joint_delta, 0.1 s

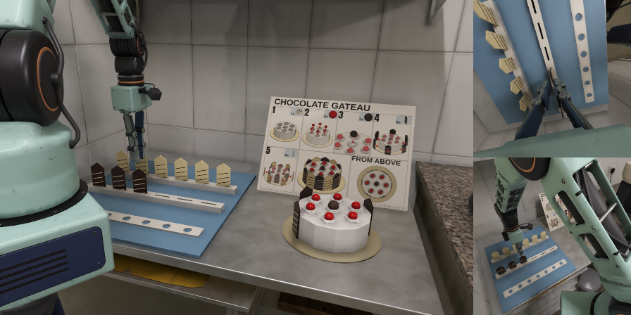R joints -59 37 -11 103 10 41 100, 343 387 944, 1 0 -100, -83 -56 -1, 12. Torso joints 423. Base. Camera -16 -477 1251, 60 73 -33, 78 -63 2

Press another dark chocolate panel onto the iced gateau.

R505518505500505482494500 B500500500
